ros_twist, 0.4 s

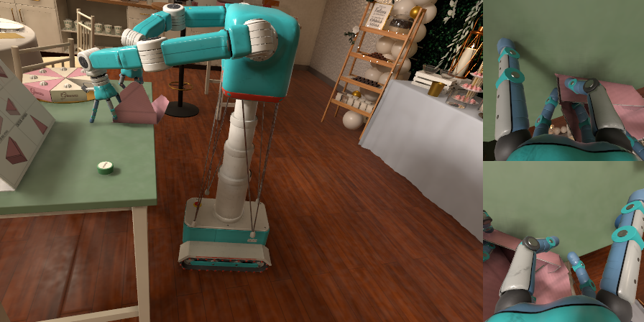R 498 -3 891, 14 -18 -97, -78 -63 0, 22, tips 0 -18 123, 95 0 109, 0 18 123, -91 0 113. L 531 132 831, -26 -2 -96, 41 -91 -9, 12, tips 0 12 123, 83 0 119, 0 -13 126, -16 0 123. Base. Camera 178 1215 1346, -14 -84 -52, -99 7 15

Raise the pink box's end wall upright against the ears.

right_twist: {linear: {x: -0.125, y: -0.019, z: 0.049}, angular: {x: 0.34, y: 0.19, z: -0.18}}
right_gripper: {position: 0.022}
right_thumb: {thumb_x: 0.000, thumb_y: 0.000, thumb_z: 0.000}
right_index: {index_x: 0.000, index_y: 0.000, index_z: 0.000}
right_middle: {middle_x: 0.000, middle_y: 0.000, middle_z: 0.000}
right_ring: {ring_x: -0.004, ring_y: 0.000, ring_z: -0.004}
left_twist: {linear: {x: 0.000, y: 0.000, z: 0.000}, angular: {x: 0.00, y: 0.00, z: 0.00}}
left_gripper: {position: 0.000}
left_thumb: {thumb_x: 0.000, thumb_y: -0.009, thumb_z: 0.000}
left_index: {index_x: 0.000, index_y: 0.000, index_z: 0.000}
left_middle: {middle_x: 0.000, middle_y: 0.000, middle_z: 0.000}
left_ring: {ring_x: 0.000, ring_y: 0.000, ring_z: 0.000}
cmd_vel: {linear: {x: 0.000, y: 0.000}, angular: {z: 0.000}}
